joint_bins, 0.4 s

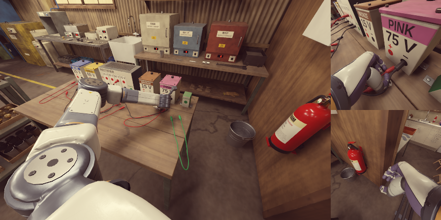R joints 113 66 -89 126 -115 95 -58, 525 -289 302, 42 28 -86, 55 -84 0, 22, tips 15 29 124, 21 65 126, 4 65 125, -12 66 122, -28 68 109. L joints 79 61 -104 90 -147 68 -33, 631 469 -3, 51 -5 -86, -10 -99 0, 4, tips 18 -31 106, 19 -57 108, 6 -44 74, -10 -40 66, -22 -39 60. Torso joints 665. Base. Head 39 41. Camera 116 53 544, 59 47 -66, 62 -78 0

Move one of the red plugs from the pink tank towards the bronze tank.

128 128 128 128 128 128 128 57 128 128 128 128 128 128 128 128 128 128 128 128 128 128 128 129 131 128 130 129 128 126 2 128 125 127 128 131 126 128 128 128 128 128 128 128 128 128 128 128 128 128 128 128
